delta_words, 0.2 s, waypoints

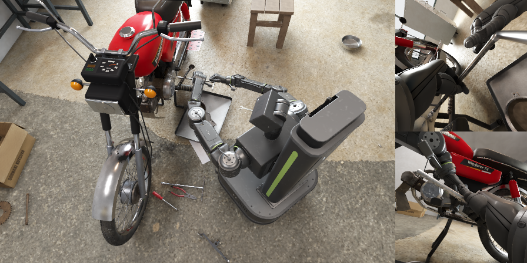R -25 1308 1061, -88 43 -20, -47 -81 34, 0, tips 54 81 65, 19 40 56, 4 42 53, -10 39 48, -25 38 45. L -96 1291 1070, -29 95 14, -17 9 -98, 0, tips 10 -44 100, 18 -22 94, 5 -39 50, -8 -36 47, -18 -35 43. Base. Camera 1551, -7 88 47, 100 7 0

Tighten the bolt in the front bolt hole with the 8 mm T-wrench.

R right 25 up 35 near 7 tipaway 2 ccw 1t500499502i500501497m500501497r499501497l500500499 L right 25 up 34 near 9 tipaway 2 tipright 2t510464472i505520477m501501502r500500501l500500500 B500500500
